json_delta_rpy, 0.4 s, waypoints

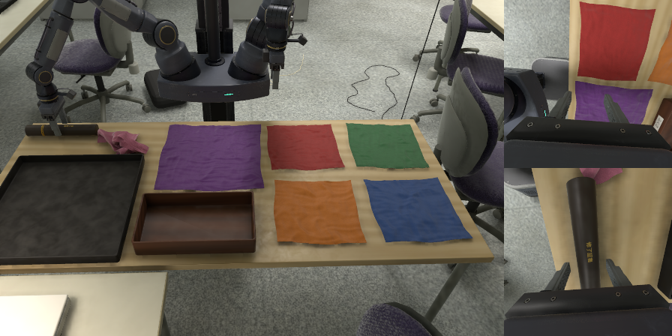R 330 -575 38, -1 1 -100, 100 0 -1, 68. L 341 225 230, 0 0 -100, 100 0 0, 61. Base. Camera 1567 88 927, -74 4 -67, 4 100 1

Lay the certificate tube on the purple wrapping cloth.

{"right": {"position": {"x": 0.6, "y": 0.4, "z": -21.3}, "rotation": {"roll": -0.3, "pitch": -0.1, "yaw": 0.0}}, "left": {"position": {"x": -0.2, "y": 0.0, "z": 0.0}, "rotation": {"roll": 0.0, "pitch": 0.0, "yaw": 0.1}}, "base": {"forward": -0.1, "left": -0.1, "turn_left": 0.0}}
